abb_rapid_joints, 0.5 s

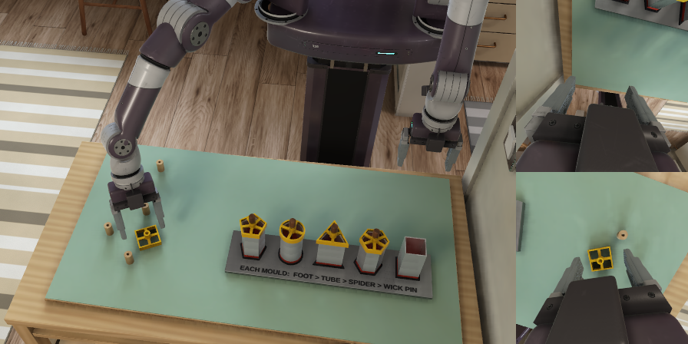R joints 33 72 20 45 28 37 -84, 559 -441 923, 28 15 -95, 48 -88 0, 77. L joints -3 5 59 93 0 23 2, 371 173 1037, 0 0 -100, 0 -100 0, 94. Torso joints 877. Base. Camera 1284 -67 2018, -64 -9 -76, -14 99 0
T_ROB_R: MoveAbsJ [33.4,71.7,20.4,44.6,28.0,37.3,-83.6], vmax, fine, tool0;
T_ROB_R: g_MoveTo 77.0;
T_ROB_L: MoveAbsJ [-2.6,5.0,58.8,93.4,0.3,22.7,2.3], vmax, fine, tool0;
T_ROB_L: g_MoveTo 94.0;
Set_torso [876.8];
Set_base [0.0,0.0,0.0];

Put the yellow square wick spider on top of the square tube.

T_ROB_R: MoveAbsJ [33.1,70.9,21.6,45.5,28.8,36.1,-84.4], vmax, fine, tool0;
T_ROB_L: MoveAbsJ [-2.7,4.2,59.1,94.2,0.3,22.3,2.4], vmax, fine, tool0;
Set_base [0.0,0.1,0.0];
